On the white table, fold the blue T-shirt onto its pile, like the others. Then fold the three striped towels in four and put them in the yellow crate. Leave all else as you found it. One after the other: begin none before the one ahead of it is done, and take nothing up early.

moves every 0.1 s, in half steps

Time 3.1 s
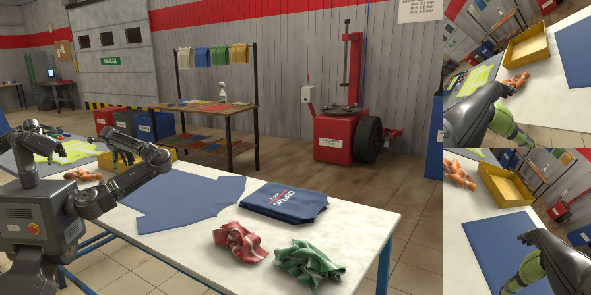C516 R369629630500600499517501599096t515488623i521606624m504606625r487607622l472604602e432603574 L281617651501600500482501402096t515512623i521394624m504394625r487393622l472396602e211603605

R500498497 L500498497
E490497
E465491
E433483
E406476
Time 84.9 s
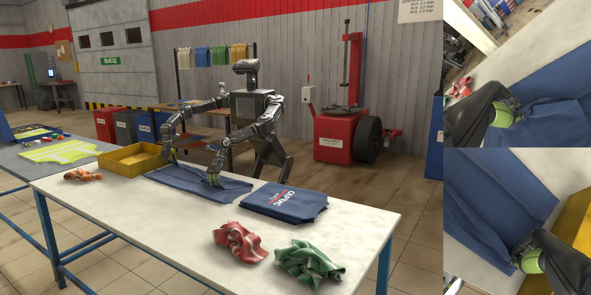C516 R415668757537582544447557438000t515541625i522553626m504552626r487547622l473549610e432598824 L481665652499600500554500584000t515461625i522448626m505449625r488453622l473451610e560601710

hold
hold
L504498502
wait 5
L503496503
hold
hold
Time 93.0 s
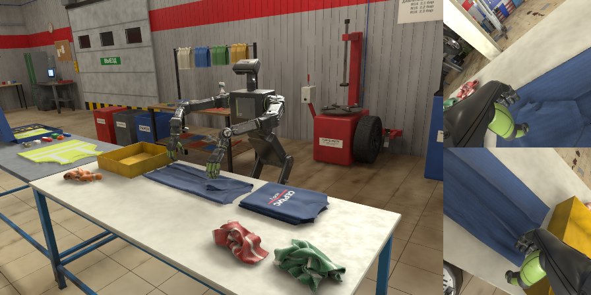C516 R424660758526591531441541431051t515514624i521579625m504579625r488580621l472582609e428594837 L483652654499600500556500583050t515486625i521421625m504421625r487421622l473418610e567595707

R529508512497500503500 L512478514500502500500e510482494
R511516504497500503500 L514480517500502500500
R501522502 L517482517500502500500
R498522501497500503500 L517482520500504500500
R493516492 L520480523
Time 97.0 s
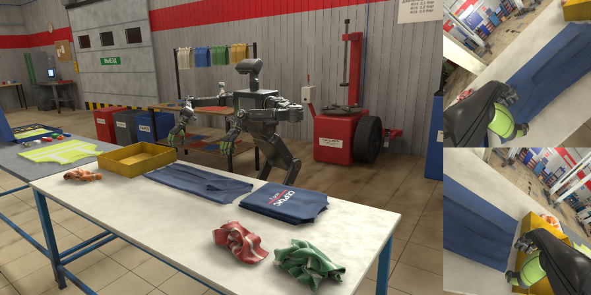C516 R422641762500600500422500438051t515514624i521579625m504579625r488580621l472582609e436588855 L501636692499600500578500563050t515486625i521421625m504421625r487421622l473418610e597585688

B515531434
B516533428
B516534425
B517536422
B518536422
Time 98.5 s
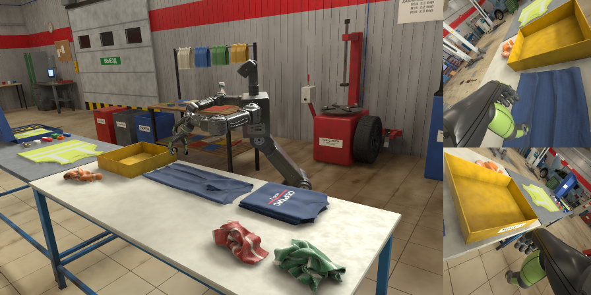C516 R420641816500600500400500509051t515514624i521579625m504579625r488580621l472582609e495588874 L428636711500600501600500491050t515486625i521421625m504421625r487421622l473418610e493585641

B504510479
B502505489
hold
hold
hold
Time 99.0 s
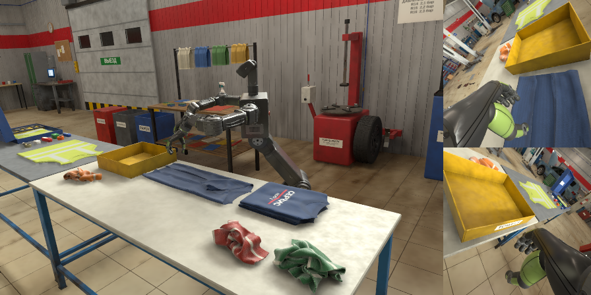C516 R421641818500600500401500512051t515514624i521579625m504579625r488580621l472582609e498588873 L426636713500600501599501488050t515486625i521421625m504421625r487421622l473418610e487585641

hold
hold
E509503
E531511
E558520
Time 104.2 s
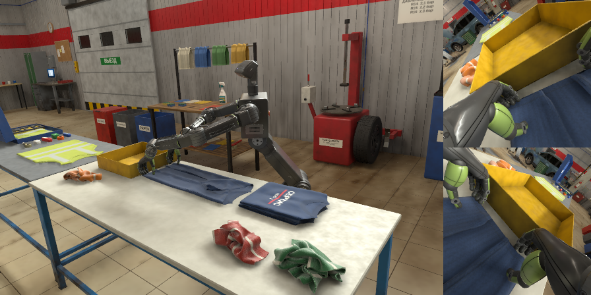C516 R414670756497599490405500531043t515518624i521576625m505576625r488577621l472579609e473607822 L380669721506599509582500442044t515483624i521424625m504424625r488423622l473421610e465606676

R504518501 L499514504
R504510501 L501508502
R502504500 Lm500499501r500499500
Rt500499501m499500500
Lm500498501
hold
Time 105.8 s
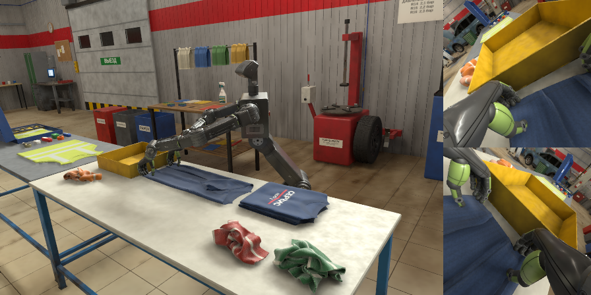C516 R414673756496599489405500531038t515519624i521571625m504572625r488573621l472575609e474609822 L379671721505599509582501442036t515478624i521427625m504428625r488426622l473423610e464607677

R508506500t500505500i500495500m500495500r500495500l500495500 L509506496t500496500i500505500m500505500r500505500l500503500
R508508500i500493500m500495500r500495500l500495500 L511504496t500496500i500505500m500504500r500505500l500503500
R510508500t500505500i500493500m500495500r500495500l500495500 L511504496i500505500m500504500r500505500l500504500
R510508500t501505500i500493500m500495500r500495500l500495500 L509504496t500496500i500505500m500504501r500505500l500504500
R508508500t501505500i500493499m500495500r500495500l500495500 L509504496t500496500i500505500r500505500l500504500
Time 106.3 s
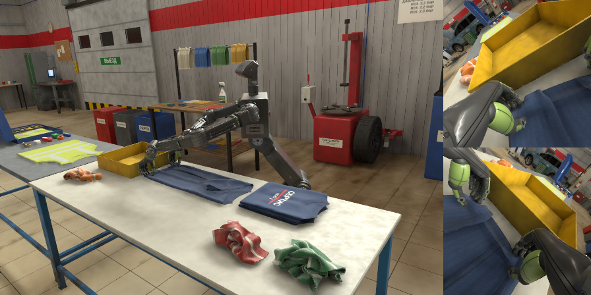C516 R415673755496599489405499531025t515524625i521563626m504565625r488566621l472567609e474609822 L380671721506599509582501442024t515473624i521434625m504434625r488434622l472428610e465607675

R508508500t500505500i500492499m500495500r500495500l500495500 Lt500496500i500505500m500504501r500505500l500505500
R510508500t500506500i500493500m500495500r500495500l500495500 L509506496t500496500i500505500m500505500r500505500l500505500
Rt500506500i500494500m500495500r500495500l501495500 L509506496t500496500i500505500m500505500r500505500l500506500
R508508502t500506500i500493500m500495500r500495500l501495500 L509506496t500495500i500505500m500505500r500505500l500506500e501496496
R510508500t500506500i499492499m500495500r500495500l500495500 L509506496t500495500i500506500m500504500r500505500l500506500
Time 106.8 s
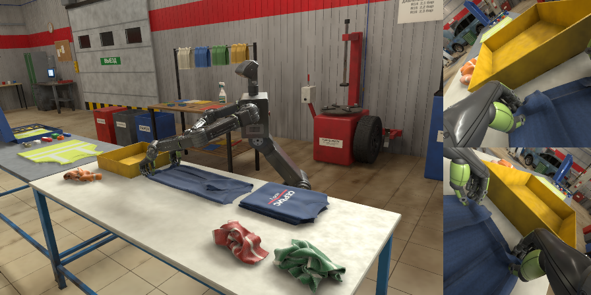C516 R416673755496599489405499531012t515530625i522556627m504558626r488558622l473559609e474609822 L381671720505599509582501442012t515468625i521441626m504441625r488442622l472437610e466606673

R510508500t500507500i499491498m500494500r500495500l500495500 L509506496t500495500i500506500m500504501r500505500l500506500
R510508500t500507500m500494500r500495500l500495500 L509506496t500494499i500507499m500504500r500505500l500506500
Rt500503499i500496499m500494499r500495500l500495500 L510506494t500493500i500508499m500505500r500505500l500506500
R510510502m500493499r500494500l500495500 L510506494t500492499i500508498m499505499r500506500l501506499
Rt501512497i499494498m500496498r500495500l500496500 Lt500497499i500508498m499505500r500505500l501506499
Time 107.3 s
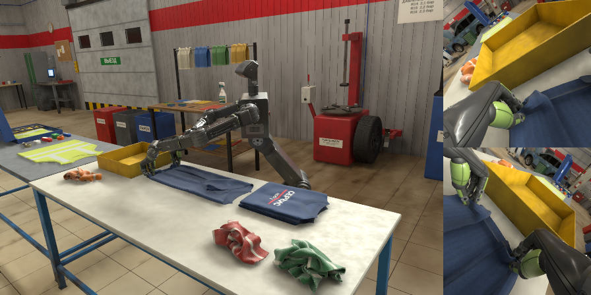C516 R417673754496599489405499531004t515532625i521551626m504552626r487550622l472551609e474609822 L382671719505599509582501442004t515465626i522447626m504446626r487450622l472447609e466606672

Rt502526491i498487494m501494496 Li499503499m500503500
R506508501t504538483i498480491m501491494 Lt502480494i498510496m501503498
Rt505540480i498477489m501489494 Lt504466486i498516493m501506496
Lt506456479i498520490m501509495
hold
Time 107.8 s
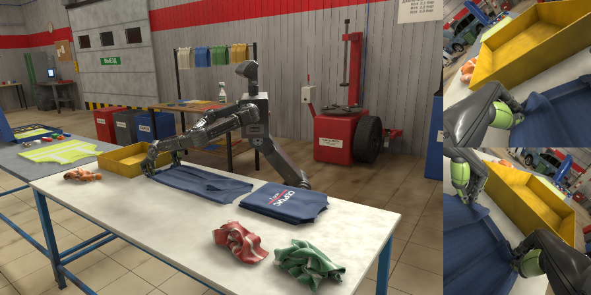C516 R418673754496599489405499531001t515536625i521553626m504552626r487548622l472549609e474609822 L383671719506599509582500442001t513465626i518450625m505448625r487452622l473451609e466606671

hold
Lt506458479i498522489
hold
hold
R506496499 L506494499
R509478496e495484497 L509480496
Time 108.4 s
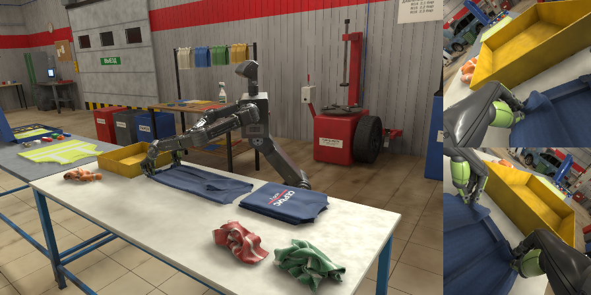C516 R418672754496599490405500531001t516536625i522553626m504552626r487548623l472549609e474609822 L383670719506599509582500442001t515463625i522448626m505446626r487451623l473451609e467605671

R510464492e493476496 L512466493m499511494
R512456491 L512456493
R522456485501500502500 L522456487501500502500
R530458478501500504500 L532458477503500505500i496523489
R534460471503498507500 L536462469505500505500
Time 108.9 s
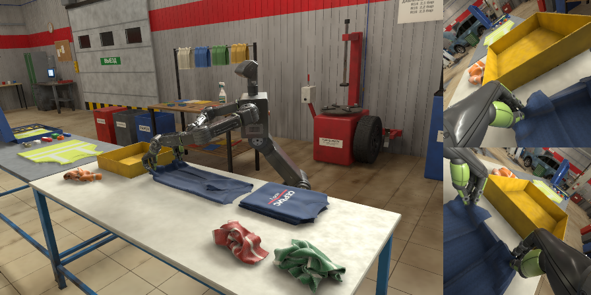C516 R423661749494599490405497531001t516536625i522553626m504552626r487548623l472549609e472604821 L388660714504599510582503442000t514462625i522447626m503446626r487451623l473451609e471600661

R536462469503498507500 L535462471505500505500
R536464469503498507500 L535462471505500505500
R535462471503498507500 L537462472505500505500
R535462471503498507500e495480476 L537462472505500505500
R535462471502498509500e495480468 L535460471504500507500
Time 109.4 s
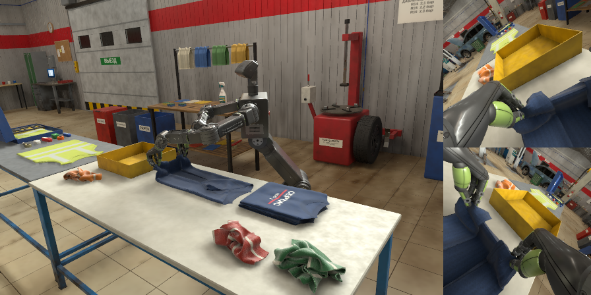C516 R432651741487599493405490529001t516537625i522553626m504552626r487548622l472549609e471600815 L397650705498599514581510443000t514462625i522447626m503446626r487451623l473451609e481597647

R535464471502498509500e497482469 L535462471505500505500e538478462
R536464469503498507500 L538462470505500505500e541484464
R534462471503500507500 L537462472505500505500e543490467
R534462471501498506500 L535464471503500505500e542486469
R525474479501498504500 L525474481503500505500e529494480
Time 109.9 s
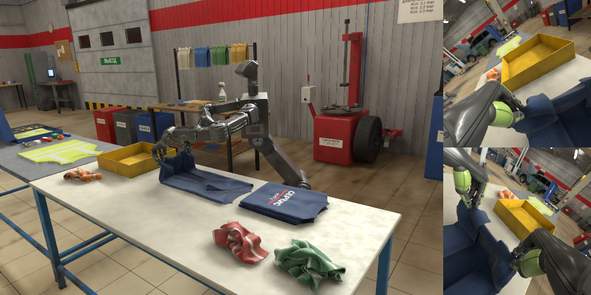C516 R441642732481598494405483527001t516537625i522553626m504552626r487548622l472549609e470595807 L406640697492598518581517443000t514462625i522447626m503446626r487451623l473451609e493592637

L512486494e512502493
hold
R501502504
L501496502
hold
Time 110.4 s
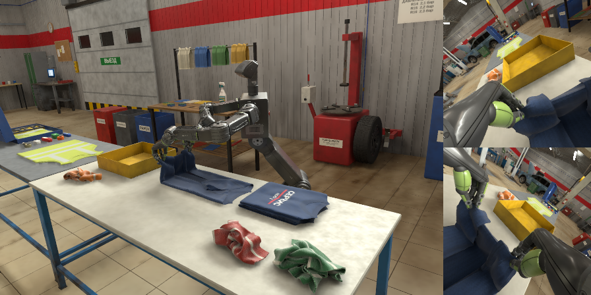C516 R441641732481598495405483528001t516537625i522553626m504552626r487548622l472549609e470594806 L407640697492598519581518443000t514462625i522447626m503446626r487451623l473451609e495592636

hold
R506496501 L504496501
L504496501
hold
hold
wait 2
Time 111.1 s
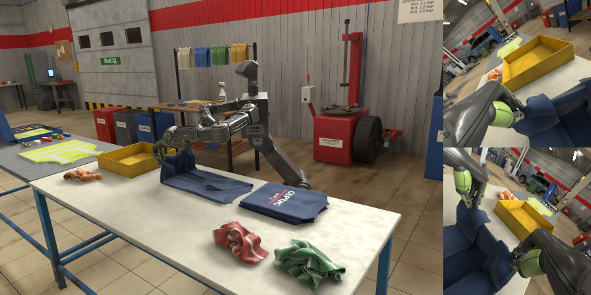C516 R442641732481598495405483527001t516537625i522553626m504552626r487548622l472549609e470594806 L407639697491598519581518443000t514462625i522447626m503446626r487451623l473451609e495592636

B498502500
B491507500
B482513500
L507496496500500500500 B473520500
L509494496 B465526500
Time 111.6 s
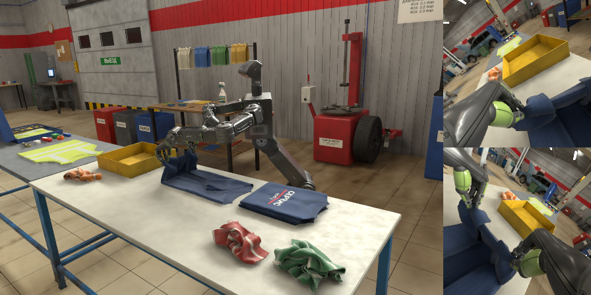C516 R450641725481598494405483528001t516537625i522553626m504552626r487548622l472549609e477594799 L415640689492598518581517443000t514462625i522447626m503446626r487451623l473451609e502592629

B459531500
B454534501
B450537501
B448539500
B448539500
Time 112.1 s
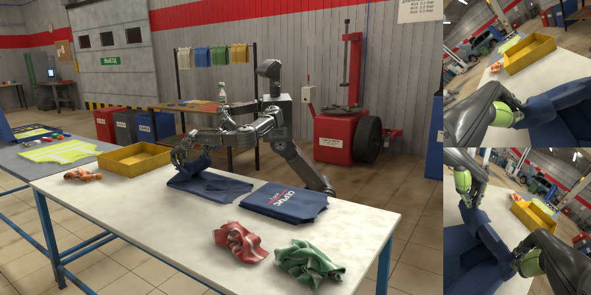C516 R474641701480598495405483527001t516537625i522553626m504552626r487548622l472549609e500594777 L440639666492598519581518443000t514462625i522447626m503446626r487451623l473451609e525592607

B449538500
B451537500
B455534500
B460530500
B467525500
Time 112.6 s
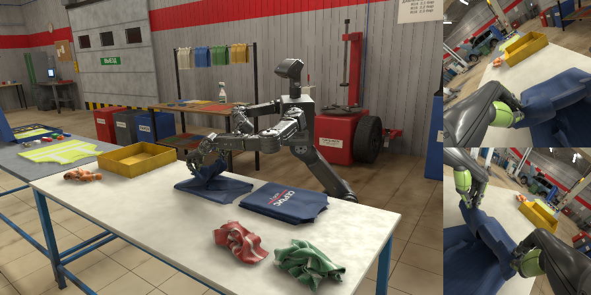C516 R497641680480598495405483527001t516537625i522553626m504552626r487548622l472549609e523594755 L462639644492598519581518444000t514462625i522447626m503446626r487451623l473451609e548592586

B475519500
B483512500
B492506500
hold
hold
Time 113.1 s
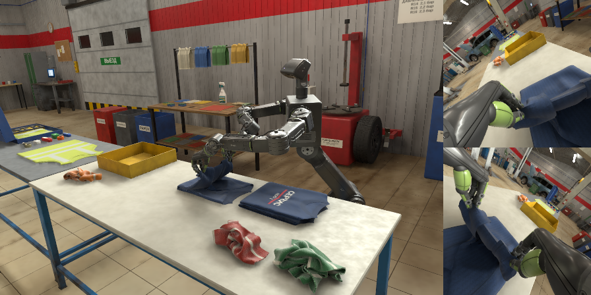C516 R502641675480598495405483527001t516537625i522553626m504552626r487548622l472549609e531594749 L467639639492598519581517443000t514462625i522447626m503446626r487451623l473451609e555592579

hold
R505498497
hold
hold
hold
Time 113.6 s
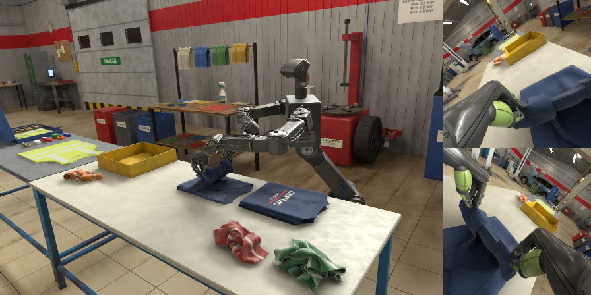C516 R502641674480598495405483527001t516537625i522553626m504552626r487548622l472549609e531594748 L467639639492598519581518444000t514462625i522447626m503446626r487451623l473451609e556592579

hold
hold
hold
hold
hold
R517514490501496504500 L517512490503500505500
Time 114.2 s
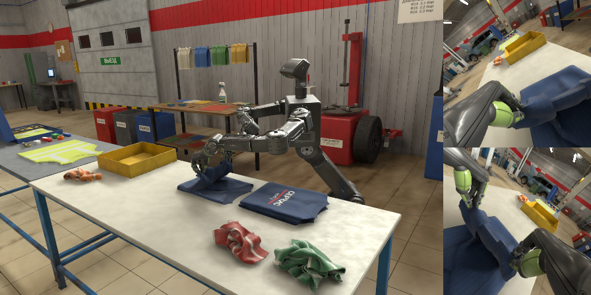C516 R502641674480598495405482527001t516537625i522553626m504552626r487548622l472549609e531594748 L467640639491598519580518443000t514462625i522447626m503446626r487451623l473451609e556592579

R529530480503494507500e507534479 L532528479506498510500
R535534473503492507500e510548474 L537534474508498510500
R537534474503492507500e514554477 L537534476508498510500
R535536475502494509500r500499499e516552475 L536534478506500510500
R532536477500494508500e518550475 L534534477506500510500
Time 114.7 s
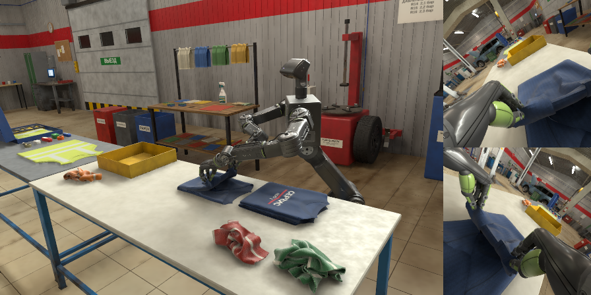C516 R511651667474596495405475520001t516537625i522553626m504552626r487548622l472549609e534606742 L476650632482595525579529446000t514462625i522447626m503446626r487451623l473451609e567593573

R529538480501492506500e519550480 L532536479506498508500
R529538482501492506500e521550482 L531536481506496508500
R527538482501492506500e525550483 L531536483506498510500
R527538482501492506500e526548486 L529536482506498510500
R523532483501492506500e524540487 L525530483504496507500
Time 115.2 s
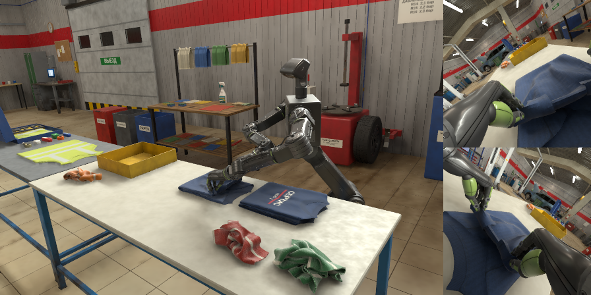C516 R518662661469595494406470513000t516537625i522553626m504552626r487548622l472549609e540620738 L484660626474592530577538450000t514462625i522447626m502446626r487451623l473451609e575594570

R520526486501494504500e519534488 L519526488503498505500
R517522490499496504500e517528490 L516520492503498507500
R512514495500498502500e512518493 L512512495
hold
hold
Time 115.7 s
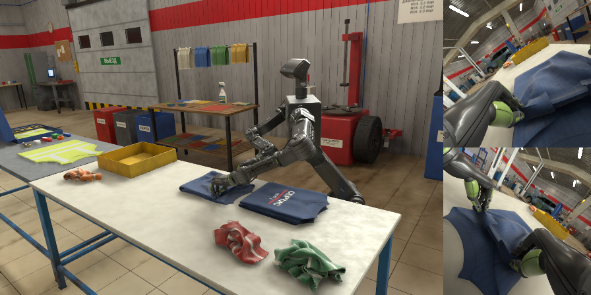C516 R521666659467594493406468511000t516537625i522553626m504552626r487548622l472549609e543626736 L486664624470590531577542452000t514462625i522447626m502446626r487451623l473451609e579596570

R501498502 L501498502
hold
hold
hold
hold
R501498502 L500498502
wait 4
Rt503533484i497479490m501493495r500502500l499503500 Lt505465482i497520491m502509495r500499499l499498501
Rt501512494i499500499m500506499r499514502l498513502 Lt502487494i499502498m502495499r499489501l497487503
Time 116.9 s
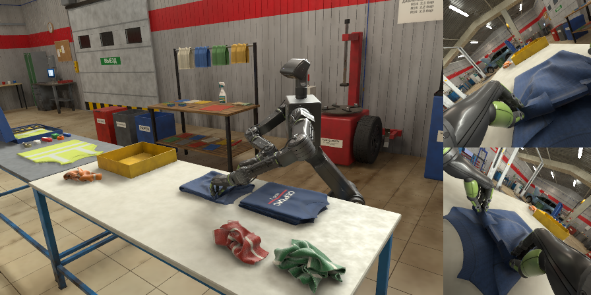C516 R520666659467594493406468511001t516538624i522554627m504553625r487550622l472551609e543626736 L486665624470590531577542451001t514462625i522447627m503445626r487450623l472449610e579596570

Rt499487500i499518500m500518501r499524501l499525501 Lt501515500i499481500m501485500r499472501l498474501
Rt498476500i499522499m500520500r500525500l501525500 Lt500525500i499477500m501482500r500474499l501474499
Rt499473501i499520498m500516499r502515499 Lt500528500i499480499m500485500r501483498
Rt499486500i500512498m500512499r501509499l502509499 Lt500514500i500488499m500488500r501493498l502491499
Rt500496500i500505499l501505499 Lt500504499i500495499
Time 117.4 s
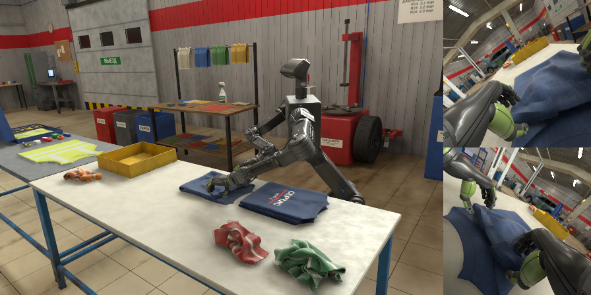C516 R520666659467594493406468511050t515514624i521579625m504578625r487578622l472580610e543626736 L486665624470590531577542452050t515487625i521421626m504422625r487421622l472419610e579596570

Ri500501500r500503499 Lm500497500
Lt500499500
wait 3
R502496500 L501494502
R504494499e507508497 L504492501
R504490499e509514496 L504490499
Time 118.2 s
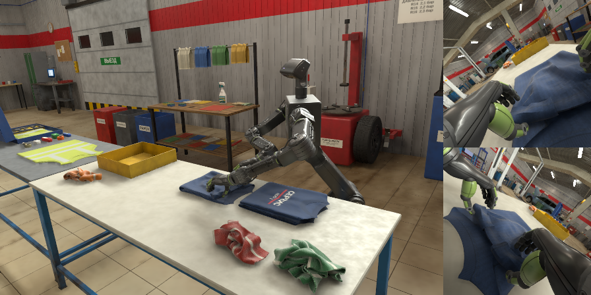C516 R521666659467594493406468511050t515514624i521579625m504580625r488580621l472582609e544626736 L486664624470590531577542452050t515486624i521420625m504421625r487420621l473418610e579596570

R506490499e509512496 L504488499
R506490499e507510496 L504486501
R504486499e507510496 L504486501
R504486499e507510496 L504486501
R504486501e507508497 L502484500e506500499
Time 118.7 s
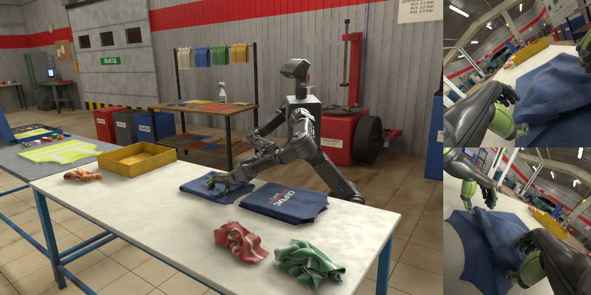C516 R521663658467594493406468511050t515514624i521579625m504580625r488580621l472582609e545629736 L487661623470590531577542451050t515486624i521420625m504421625r487420621l473418610e580594569

R501484502e507508497 L500482502
R499482504e506508499 L499482504
R499478504e504506499 L495476505
R497476505e504504499 L496476507
R496474507 L496472509
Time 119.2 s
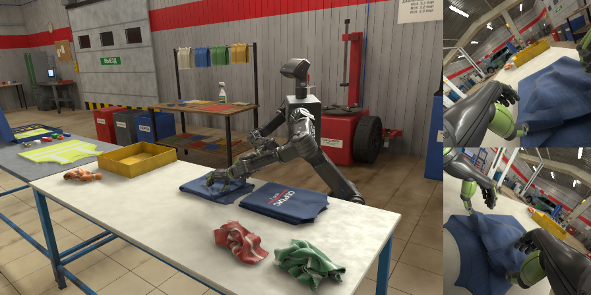C516 R520658659467594493406468511050t515514624i521579625m504580625r488580621l472582609e547631736 L486656624470590531577542451050t515486624i521420625m504421625r487420621l473418610e581592569

R494470507 L493468511
R494474507 L494474509
L497486505
R501496502
L501496502
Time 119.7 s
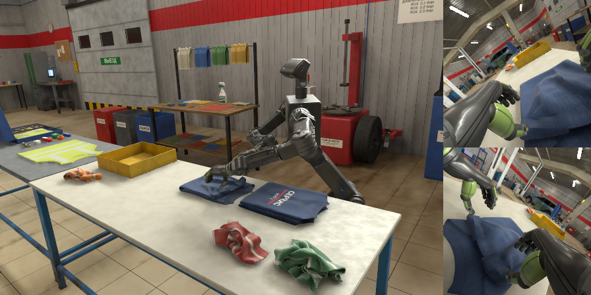C516 R519654660467594493406468511050t515514624i521579625m504580625r488580621l472582609e546630736 L485652625470590531577542452050t515486624i521420625m504421625r487420621l473418610e581591569

hold
hold
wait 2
L501496506
hold
hold
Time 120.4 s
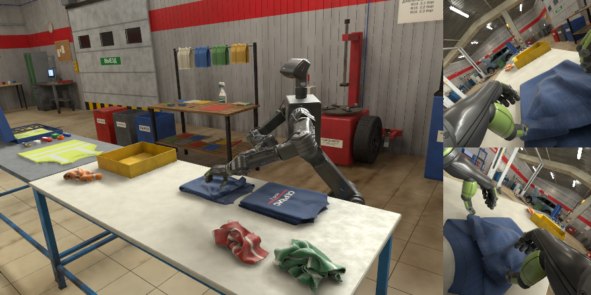C516 R519654660467594493406468511050t515514624i521579625m504580625r488580621l472582609e546630736 L485652625470590531577542451050t515486624i521420625m504421625r487420621l473418610e581591569

hold
R490498508499498498500 L493498513499500496500
R476498513499498494500 L483500521496498491500
R469498517500498492500 L476500523492496490500
R465496516498498491500 L474502523493496488500
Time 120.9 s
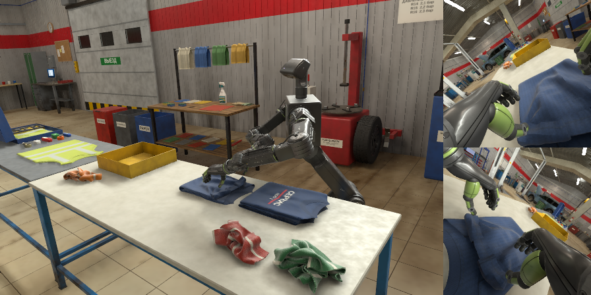C516 R515654662471595492405472510050t515514624i521579625m504580625r488580621l472582609e545630740 L482653628475593528579536451050t515486624i521420625m504421625r487420621l473418610e577594570

R456498522499498487500e478474526 L468504530490496483500
R447498526499498485500e466452533 L460504538486494480500
R440496529497498485500e463444536 L456504539486492480500
R442498529497498485500e469448534 L458506537486494480500e432524535
R464512520498498489500e485472521 L473514527
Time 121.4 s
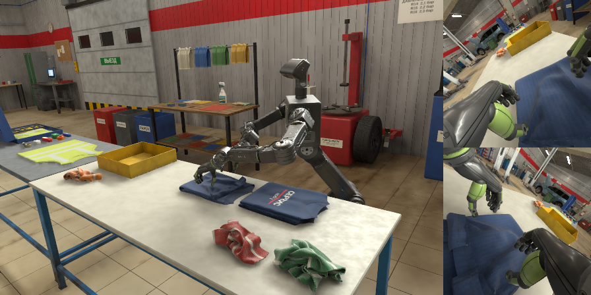C516 R501655668484598491401485508050t515514624i521579625m504580625r488580621l472582609e537619749 L472655636492598517587516453050t515486624i521420625m504421625r487420621l473418610e561602577

R487526511 L486522515497498497500
R499534506 L496530507
R499532506 L496528507
R496534507 L494528509
R497532505 L494528507
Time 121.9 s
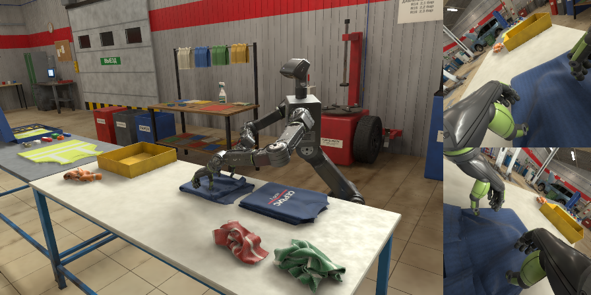C516 R498664670486599491401486507050t515514624i521579625m504580625r488580621l472582609e538621751 L468663639493599515587513453050t515486624i521420625m504421625r487420621l473418610e556606581

R507522496 L506518499
R520510486 L519506488
R525502481 L525500481
R527502482 L527500482
R527502482 L527500482
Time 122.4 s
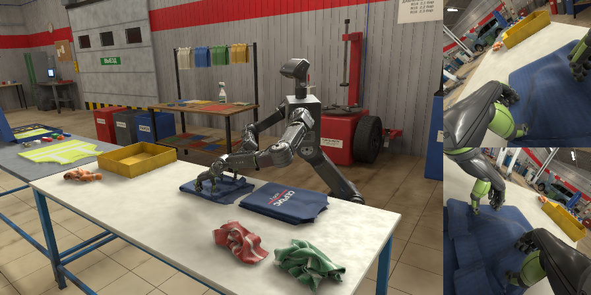C516 R502667667486599491401486507050t515514624i521579625m504580625r488580621l472582609e540624748 L472666636493599515587514453050t515486624i521420625m504421625r487420621l473418610e560605579

R527500480 L529498480
R530500478 L532498477
R530500476 L533498475
R530500476 L532498477
R530498476 L532498477
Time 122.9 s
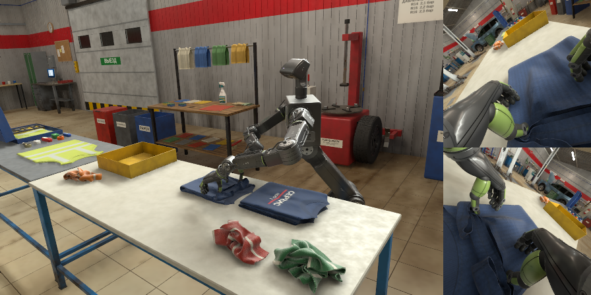C516 R510668660486599490401486508050t515514624i521579625m504580625r488580621l472582609e542626741 L480667629493599515587514453050t515485625i521420625m504421625r487420621l473418610e568601574

R532498479 L532498477
R532500479 L534498477
R530500476 L532496477
R530500476 L532498477
R530500478e505492470 L532498477
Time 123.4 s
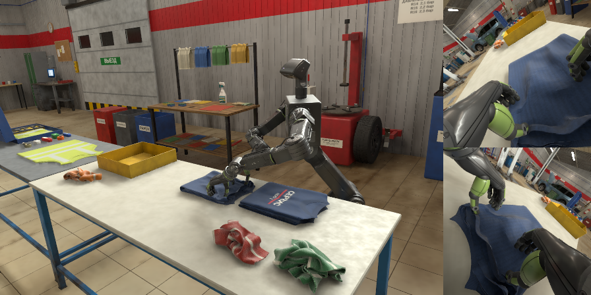C516 R518668653486599490401486508050t515514624i521579625m504580625r488580621l472582609e545628734 L489667622492599515587514453050t515485625i521420625m504421625r487420621l473418610e576595570

R527496480e503488472 L530494478
R517478488 L519478488
R507460497 L508460500
R502450500 L501448504
R501454502 L501452504
